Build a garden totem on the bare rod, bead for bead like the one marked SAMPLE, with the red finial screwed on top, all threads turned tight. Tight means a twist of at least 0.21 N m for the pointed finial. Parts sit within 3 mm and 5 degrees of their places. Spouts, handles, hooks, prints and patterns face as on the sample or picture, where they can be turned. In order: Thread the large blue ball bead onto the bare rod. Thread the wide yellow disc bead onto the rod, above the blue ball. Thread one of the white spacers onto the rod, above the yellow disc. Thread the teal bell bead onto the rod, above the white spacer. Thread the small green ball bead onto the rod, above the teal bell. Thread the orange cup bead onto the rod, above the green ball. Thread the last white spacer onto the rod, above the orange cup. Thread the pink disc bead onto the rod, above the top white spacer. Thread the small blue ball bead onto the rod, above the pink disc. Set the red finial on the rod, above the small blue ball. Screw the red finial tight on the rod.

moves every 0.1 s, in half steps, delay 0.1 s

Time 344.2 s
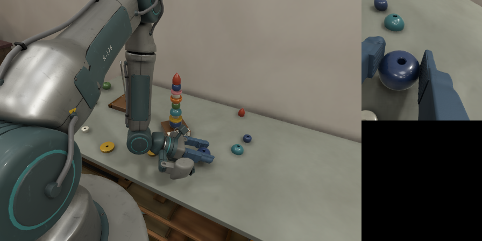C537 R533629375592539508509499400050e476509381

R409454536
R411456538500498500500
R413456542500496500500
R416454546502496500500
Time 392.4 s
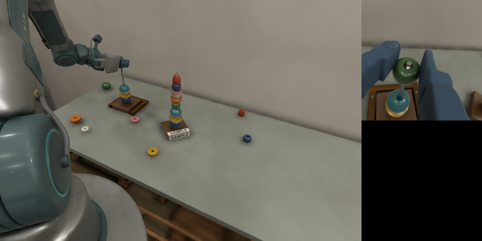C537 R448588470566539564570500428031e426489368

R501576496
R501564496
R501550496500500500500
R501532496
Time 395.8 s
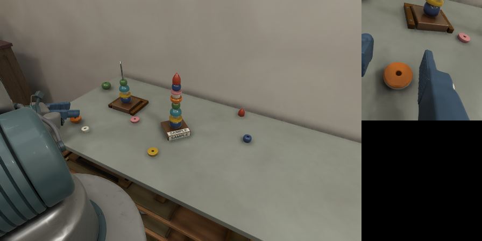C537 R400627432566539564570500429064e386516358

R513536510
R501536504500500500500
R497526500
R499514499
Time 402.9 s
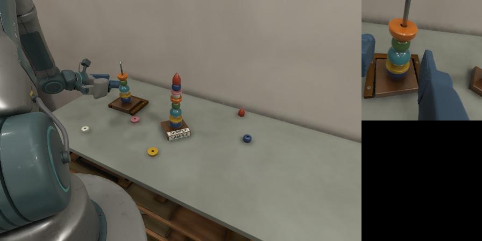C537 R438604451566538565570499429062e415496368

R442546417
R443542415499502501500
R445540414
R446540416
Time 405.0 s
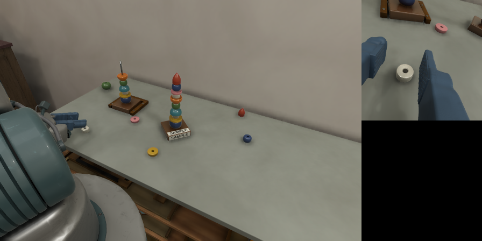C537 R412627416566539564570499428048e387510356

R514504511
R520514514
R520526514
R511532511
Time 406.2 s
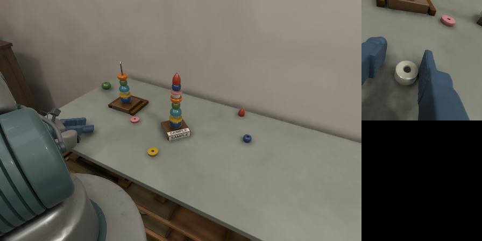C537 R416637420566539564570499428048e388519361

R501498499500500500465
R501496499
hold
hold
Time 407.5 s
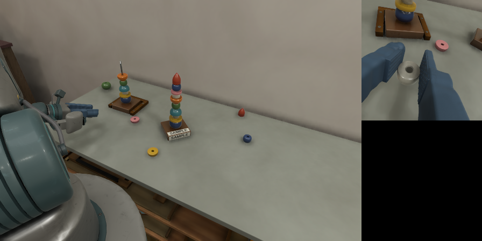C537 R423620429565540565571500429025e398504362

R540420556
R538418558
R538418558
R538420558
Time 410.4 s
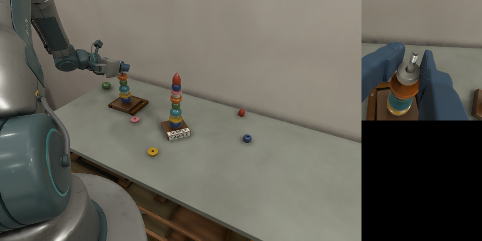C537 R448592470566539564570500428025e425493370

R501512496500500500521
R500504497
hold
hold
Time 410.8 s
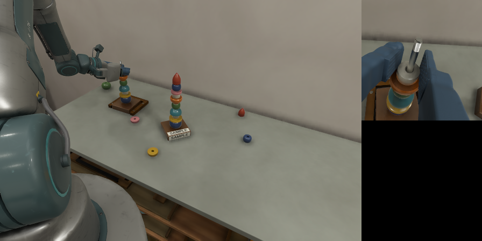C537 R448595470566539564570500428035e425496372

hold
hold
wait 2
R497492486
R492490473500498500500
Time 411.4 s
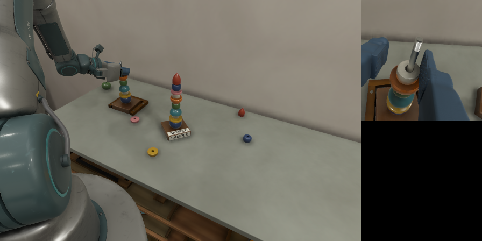C537 R448595470566539564570500428046e425496372

R487494454500488500500
R485506441500480500500
R492530433500472500500
R502556435500468500513
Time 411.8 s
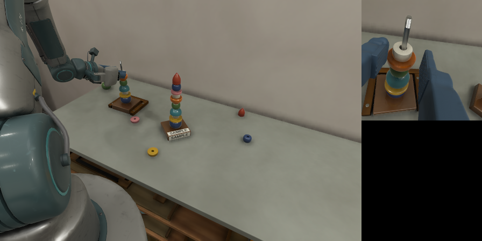C537 R445596460559539571577500436046e424490368

R518570435500470500500
R535574438500474500500
R548574441498480501500
R556572445498484501500
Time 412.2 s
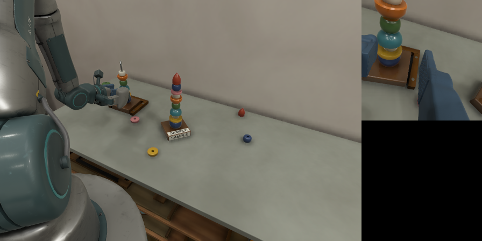C537 R449611447542539582589500454059e427493371

R557566453500486500500
R551560463500488500500
R533546477500492500500
R518530486500496500500
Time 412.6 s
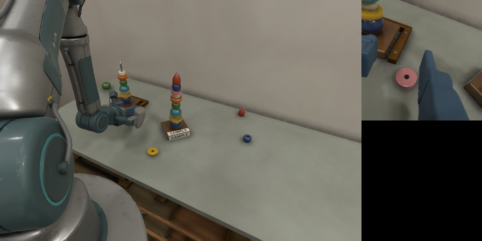C537 R460626438534540585593500463059e437504380

R506512493
R503502497
hold
hold
R505500507
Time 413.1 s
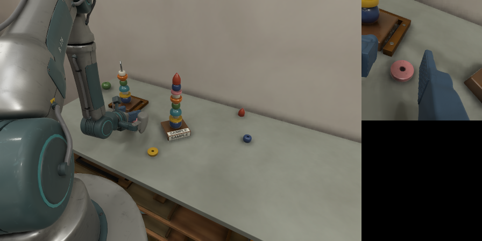C537 R462629437533540586593500464059e440508382

R508502514
R510512520500498500500
R511522522
R506530515
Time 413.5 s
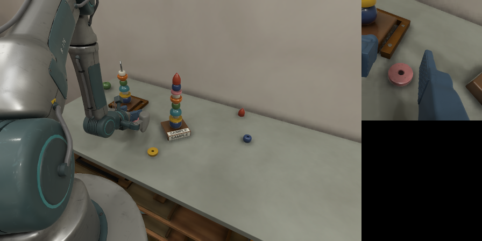C537 R463630439533540586593500464059e442510383

R500530504
R497522499
R497514499
hold
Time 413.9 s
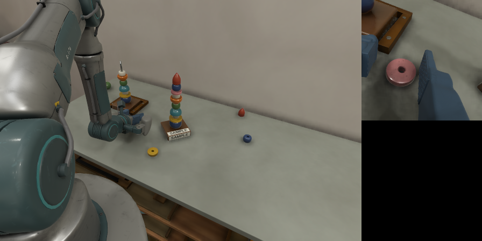C537 R463637442532540586594500465059e442516385

hold
R501496497500500500460
R501498497500500500460
R501498497502500499460
hold
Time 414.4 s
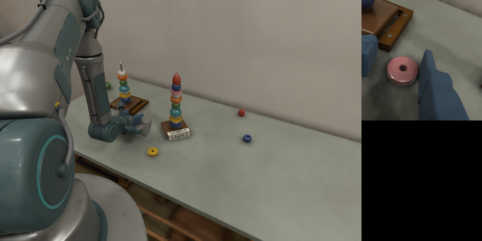C537 R463638442532540586594500465059e442517386

R499496498
hold
hold
R501498497500500500460
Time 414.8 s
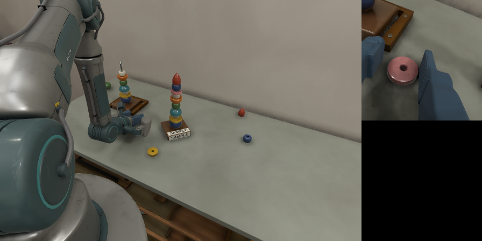C537 R463638442532539586594500465040e442517386

hold
hold
hold
hold
R499486498
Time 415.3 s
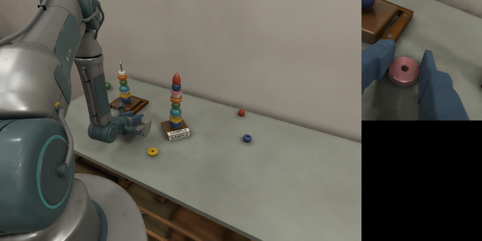C537 R463638442532539586594500465037e442517386

R500472500
R496448506
R493426511
R488410515500498500500
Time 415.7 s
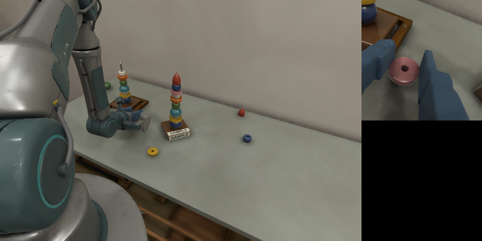C537 R462630443532539586594500465037e442512384

R483400519
R482396521
R481396524
R477398525
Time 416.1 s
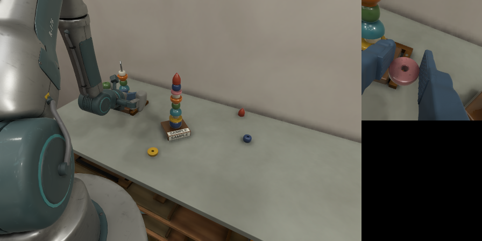C537 R459610448532539586594499466037e441493375

R475400526501502502500
R472402529501506502500
R472404534500508500500
R471412546500510500500
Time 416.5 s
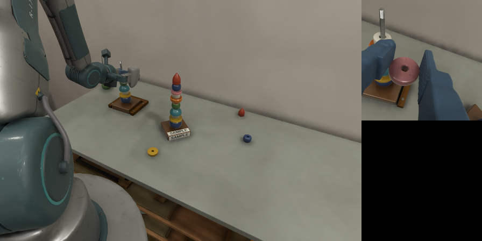C537 R453589455534540585593500463037e439478363

R476424557500510500500
R480446561502508499500
R489466553503504501500
R494488534
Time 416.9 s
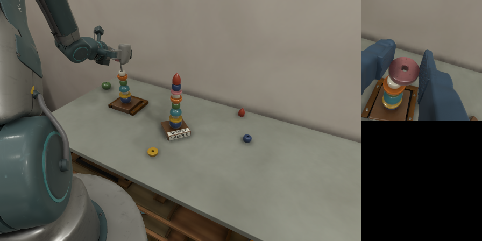C537 R448576467540539583590499457037e437473357

R499502516500500500500
R500504504
hold
hold
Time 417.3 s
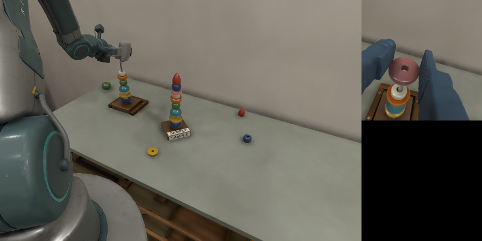C537 R448576471540540583590500457037e436476360

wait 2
R501506497
R501512497
R501516497
R501516497
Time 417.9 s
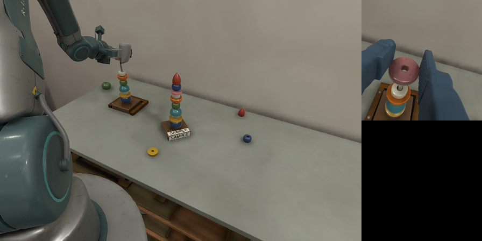C537 R448578471540540583590500457037e436477361

R501522497
R501532497
R503542496
R503542496
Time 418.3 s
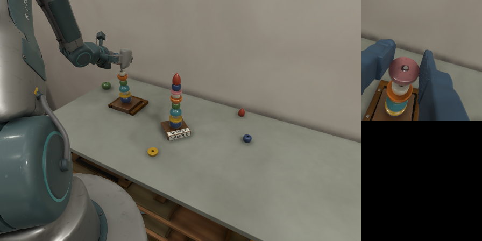C537 R448583471540540583590500457037e435480364

R502532495
R500518496500500500520
hold
R501498497
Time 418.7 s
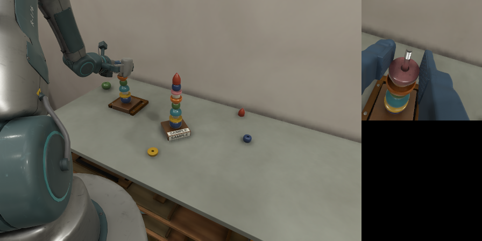C537 R448591471540539583590500457037e434485367

hold
hold
hold
R502492486
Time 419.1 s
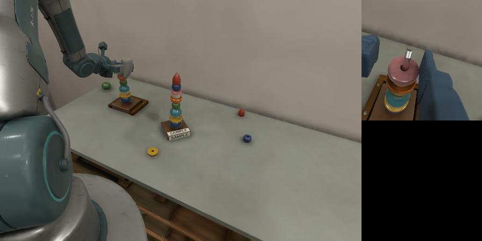C537 R448591471540539583590500457057e434485367

R504484471500498500500
R513470452500494500500
R528460436500488500500
R549448432501488502500
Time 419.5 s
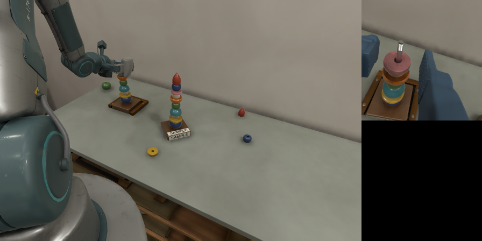C537 R449587464537539584591499460057e435480364

R567442438501490502496
R579442446500492500500
R587444454
R593446462500504500500
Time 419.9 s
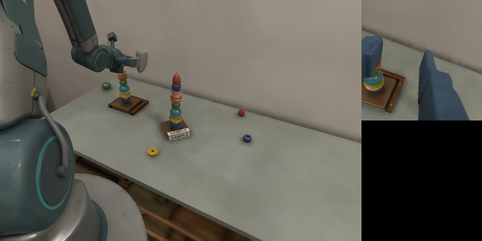C537 R464576451530540587594500467053e447467352

R596450467500508500500
R601458467500512500500
R606464468500516500500
R609474470500520500500
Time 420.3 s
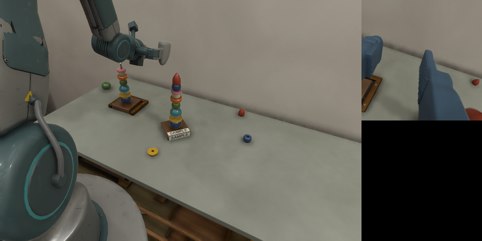C537 R485566444535540585592501461053e457459342

R612482469499522498500
R611494467499524498500
R611502466502526499500
R609514467502528499500
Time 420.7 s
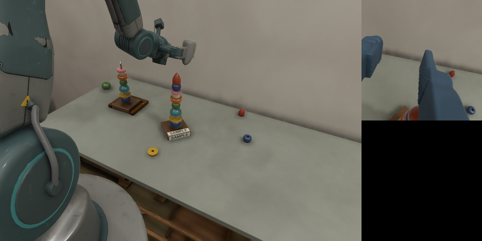C537 R508564438548540578585500447053e464458337

R607524466500528500500
R603534464500528500500
R600542460500530500500
R594552463500530497500
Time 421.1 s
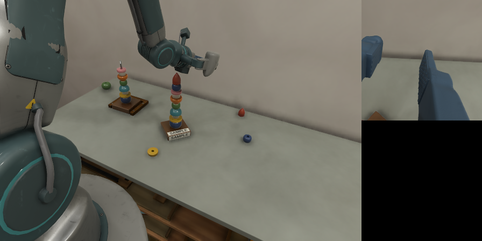C537 R531570431563540567573501431053e473461341

R589558463500530497500
R584566462500528500500
R581570460500528500500
R575574460500526500500
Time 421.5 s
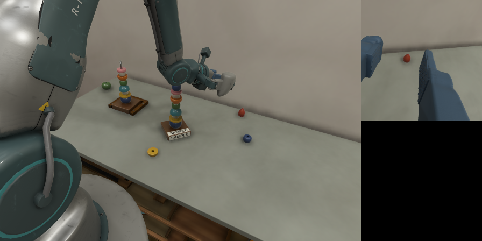C537 R548581424574540554559500419053e482470350

R569578461500524500500
R564582460500524500500
R560584461501524498500
R554586463499522497500
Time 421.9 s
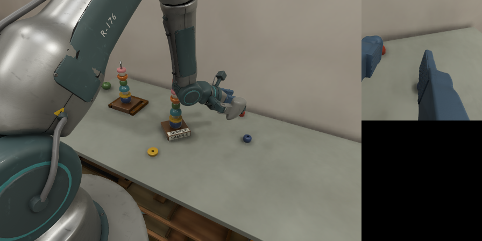C537 R566601415584540538541500409053e493484359

R551588462498520499500
R542584467500518500500
R533576471500514500500
R521556479500508500500
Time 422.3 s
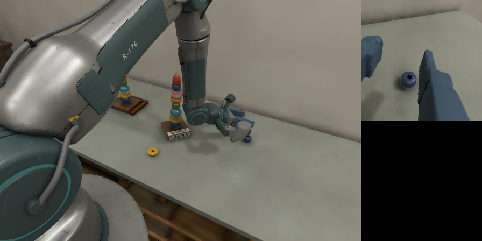C537 R576620408588539525528500404053e503501366

R509532488500504500500
R502512494
hold
hold
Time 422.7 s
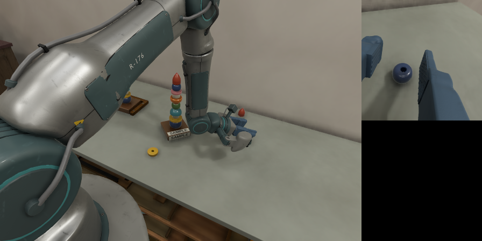C537 R579627405589540523525500403053e506510368

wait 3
R498496500
hold
R496496499
hold
hold
R508500502
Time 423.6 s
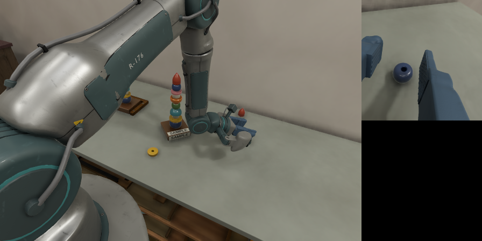C537 R578626406589540523525500403053e506509368

R518506503
R524518504
R522530503
R512538503
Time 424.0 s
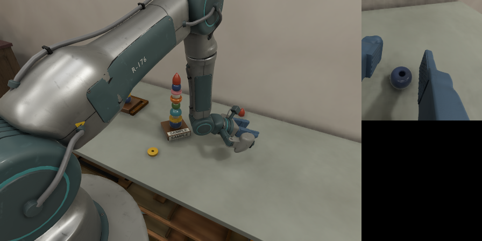C537 R583630406589540522525500403053e508512368

R503536503
R499524504
R498514501
R496504499
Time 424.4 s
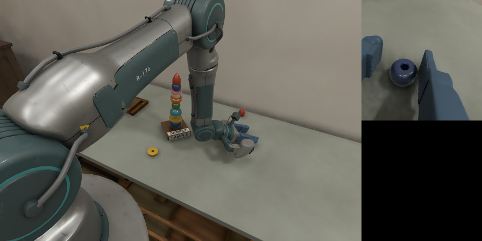C537 R584637407589540523525500403053e510520370

R496500499
R498498500
R498498500500500500460
R499496498500500500460
R498496500500500500460
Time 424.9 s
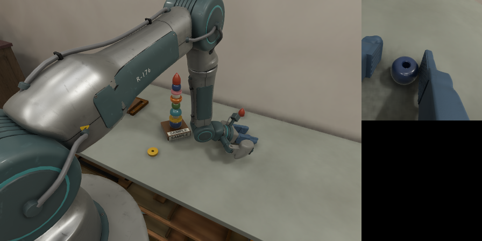C537 R584638407589540523525500403053e510521370

R498496499500500500460
R498498500500500500490
R498498499500500500490
R498498499501500498490
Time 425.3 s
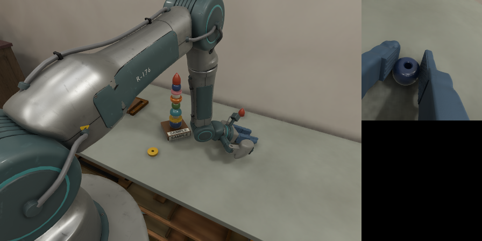C537 R584637408589540523525500403031e510520370

hold
hold
R499498498
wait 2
R496486499
R494470500
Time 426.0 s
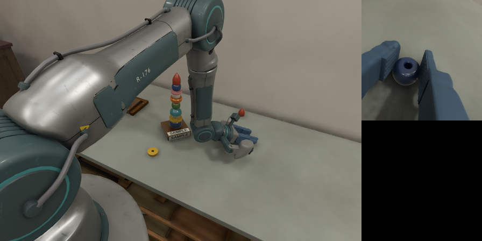C537 R584637408589539523525500403031e510521370

R484444504
R475422508
R465406509
R458400512500498500500
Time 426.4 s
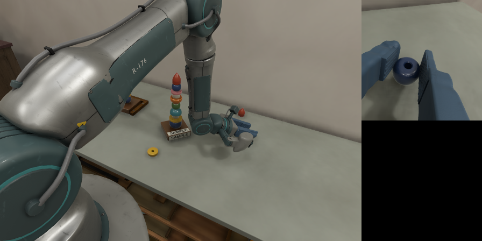C537 R581627409589539523525500403031e506511369

R451400512
R449400511
R444404514500500500500
R442406515500498500500
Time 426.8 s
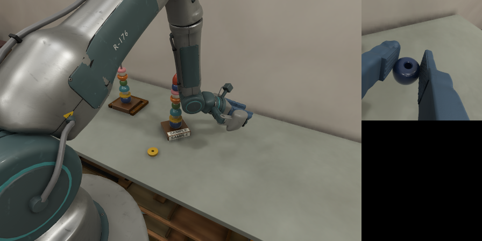C537 R572609411589539524526500403031e496492364

R438408514
R434412514
R427416516
R424422520500498500500
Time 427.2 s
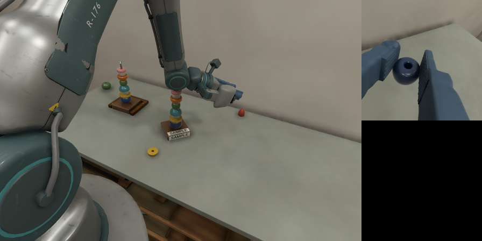C537 R560589414588539525527499404031e483477358

R419428520
R414434522
R409442525
R408450528
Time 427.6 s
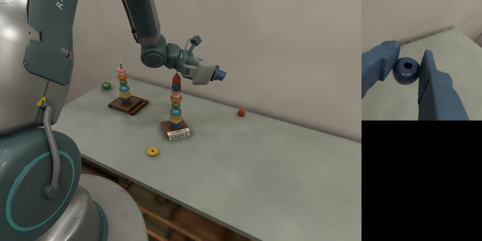C537 R540572419588540526528499404031e470467351

R405460532
R402468533
R401476537
R402484539
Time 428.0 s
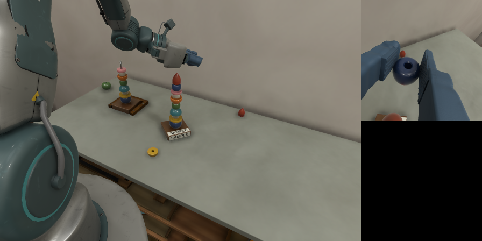C537 R520563426588539525528499404031e458464349

R402492541502502501500
R401496543
R404500545
R406506547500500500500
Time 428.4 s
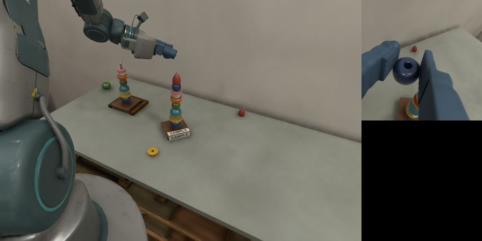C537 R498561435589539524527500404031e447468353

R408510549
R407514549
R409516551502500501500
R411518551502502501500
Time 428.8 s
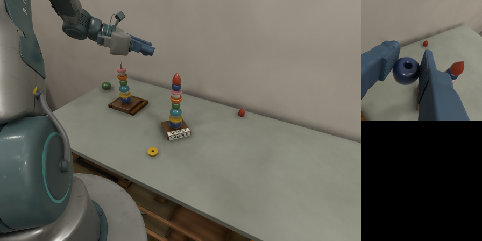C537 R477564446589539524526499403031e437476360

R413522553
R416524555500500500500
R423526551
R437526543
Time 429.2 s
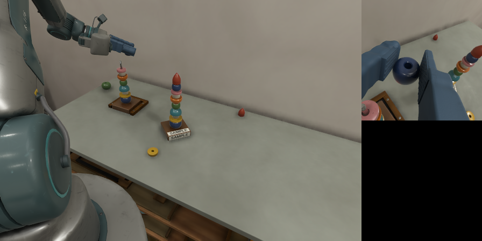C537 R458569458589539522524499403031e426490369

R459522528
R480518513
R493508502502500501500
hold
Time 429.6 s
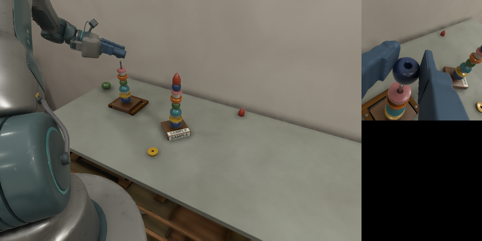C537 R448575466589539522524499403031e420502374

hold
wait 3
R505496497
hold
hold
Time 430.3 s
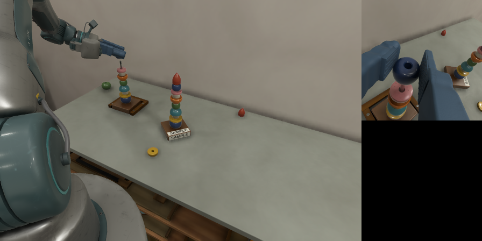C537 R448575466589539522524500403031e420502374

hold
R499504496
R499512496
R501514496500500498500
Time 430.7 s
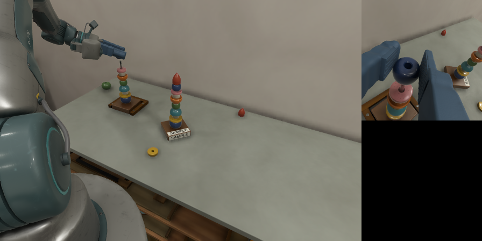C537 R448576466589539522524500403031e420503374

R501512496
R501516496
R501522496
R501530496
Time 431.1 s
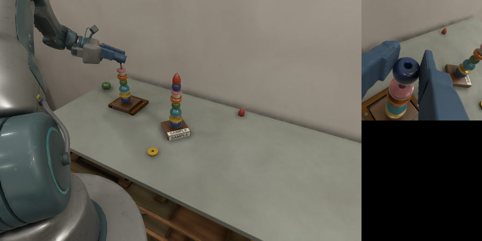C537 R448580465590538522524500403031e420505375

R501532496
R501524496
R501514496500500502520
R501504496
